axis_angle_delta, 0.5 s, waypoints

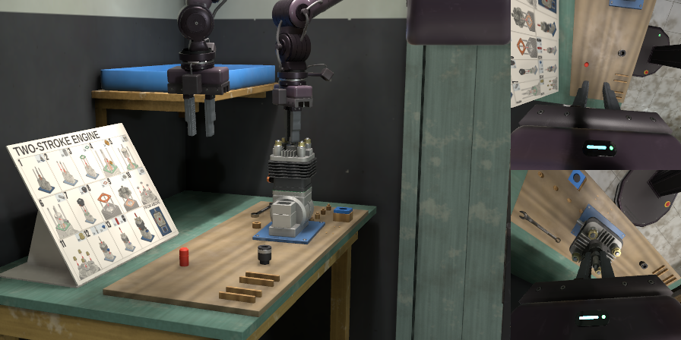R 444 -230 240, -1 0 -100, -71 71 1, 15. L 522 118 293, 1 -11 -99, -100 -5 0, 26. Base. Camera -91 1473 475, 34 -92 -17, -94 -35 0

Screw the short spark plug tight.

right position: -0.1 0.0 0.0; rotation: 0.00 0.00 -1.00 60.5; gripper: 1.0
left position: -0.1 0.0 0.0; rotation: 0.72 -0.65 -0.26 0.1
base: 0.0 0.0 0.0
